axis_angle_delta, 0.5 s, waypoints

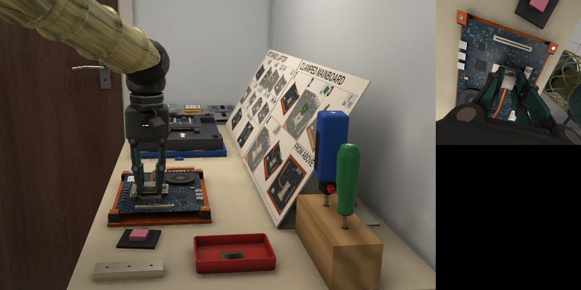R 546 119 56, -1 0 -100, -95 -31 0, 23. Base. Camera 874 -703 365, -22 94 -26, 97 22 0

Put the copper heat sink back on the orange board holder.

position: 0.0 0.0 -0.1; rotation: -0.94 0.34 -0.05 0.1; gripper: 3.9
base: 0.0 0.0 0.0
